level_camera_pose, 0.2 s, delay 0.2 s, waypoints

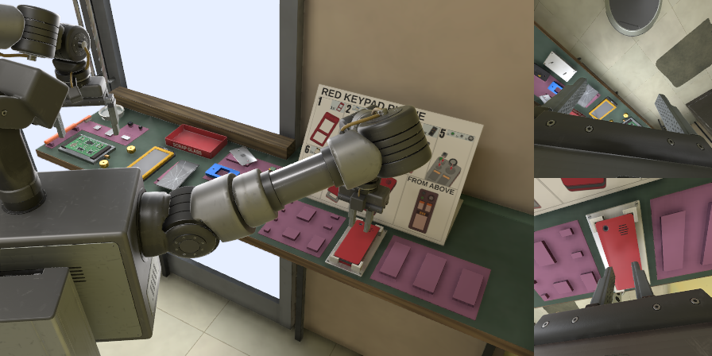R 216 861 923, 0 100 0, 86 0 -51, 28. L -410 610 971, 0 100 0, -100 0 -6, 110. Base. Camera 941, -1 61 79, 100 1 0
R554715481500600500586500449028 L398652493500600500400500494110 B500500500

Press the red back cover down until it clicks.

R555710482500600500586500449090 L397653493 B500500499
